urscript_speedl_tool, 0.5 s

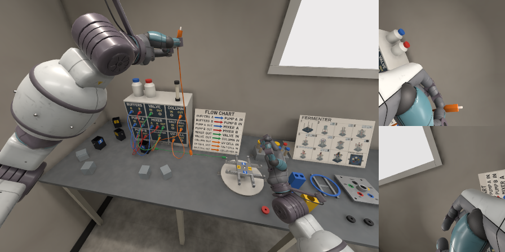R 283 344 394, -57 -79 24, 31 6 95, 6, tips 24 39 133, 26 78 135, 8 54 93. L -29 44 527, 88 0 48, 46 -29 -84, 0, tips 24 -48 133, 28 -64 136, 9 -54 88. Base. Camera 1536, 0 58 82, 100 0 0

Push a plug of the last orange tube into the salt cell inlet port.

speedl(in_tool([0.000, 0.000, 0.000, 0.00, 0.00, 0.00]), a=5) # right
rq_move(241) # right
set_thumb([0.000, 0.000, 0.000]) # right
set_index([0.000, 0.000, 0.000]) # right
set_middle([0.000, 0.000, 0.000]) # right
speedl(in_tool([0.000, 0.000, 0.000, 0.00, 0.00, 0.00]), a=5) # left
rq_move(254) # left
set_thumb([0.000, 0.000, 0.000]) # left
set_index([0.000, 0.000, 0.000]) # left
set_middle([0.000, 0.000, 0.000]) # left
set_base([0.000, 0.001, 0.001])
